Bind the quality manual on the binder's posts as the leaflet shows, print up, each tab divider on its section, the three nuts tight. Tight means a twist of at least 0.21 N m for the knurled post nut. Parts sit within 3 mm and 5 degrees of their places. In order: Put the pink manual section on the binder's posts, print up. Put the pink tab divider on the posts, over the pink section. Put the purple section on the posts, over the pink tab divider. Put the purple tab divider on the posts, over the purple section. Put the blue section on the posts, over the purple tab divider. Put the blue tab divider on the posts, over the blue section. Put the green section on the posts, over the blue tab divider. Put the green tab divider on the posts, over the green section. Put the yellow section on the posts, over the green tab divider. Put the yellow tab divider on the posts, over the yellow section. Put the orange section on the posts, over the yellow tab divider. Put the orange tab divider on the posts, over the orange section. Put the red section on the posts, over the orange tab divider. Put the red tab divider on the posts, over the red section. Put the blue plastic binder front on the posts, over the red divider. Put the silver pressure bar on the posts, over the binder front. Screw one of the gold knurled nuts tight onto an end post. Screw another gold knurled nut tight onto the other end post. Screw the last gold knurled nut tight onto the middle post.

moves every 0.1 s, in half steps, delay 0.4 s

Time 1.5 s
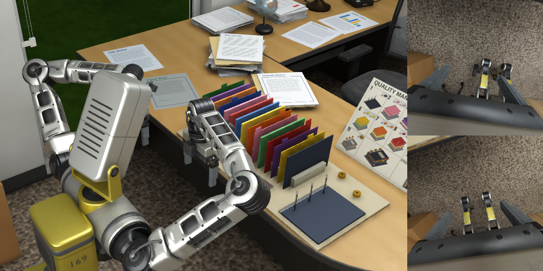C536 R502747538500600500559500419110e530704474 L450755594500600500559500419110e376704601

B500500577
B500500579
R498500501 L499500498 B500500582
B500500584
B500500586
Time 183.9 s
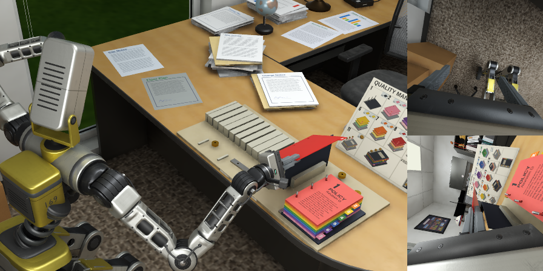C536 R580756570580500560526590465001e491807514 L373767674500600500576500435110e305727654

R530540439525500520500
R534562438519500514500
R536578444511500507500
R532584454
R527576464500502500500
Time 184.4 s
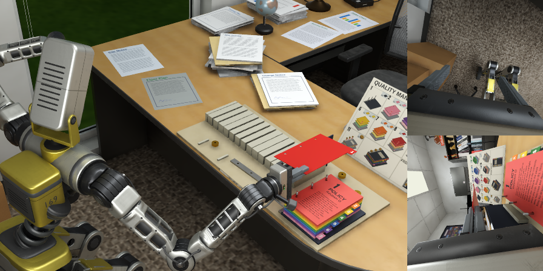C536 R584757555580500560506599491001e491808514 L373767674500600500576500435110e305727654

R522560472
R513540483
R505524492
R502512499
hold
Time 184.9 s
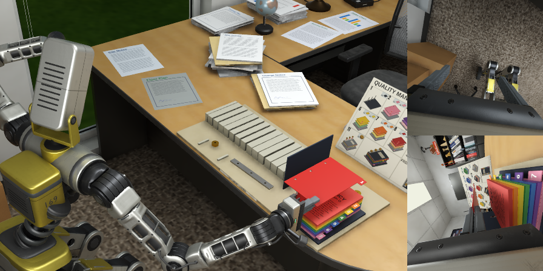C536 R592774542580500561500600500001e487812514 L373767674500600500576500435110e305727654

R500500500
hold
hold
R500506500
R500512500
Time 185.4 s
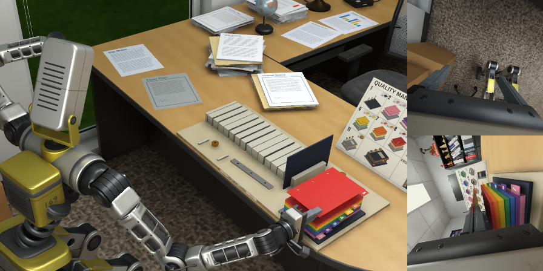C536 R595782539580500560500600500001e486813515 L373767674500600500576500435110e305727654

R499514498
R499512498
hold
hold
R500498500503498501500
hold
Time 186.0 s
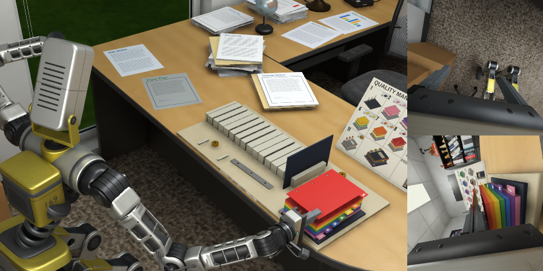C536 R594784539580500560500600500001e485814515 L373767674500600500576500435110e305727654

R500500500500500500500
R500500500
hold
R500500500500500500510
R500500500500500500508
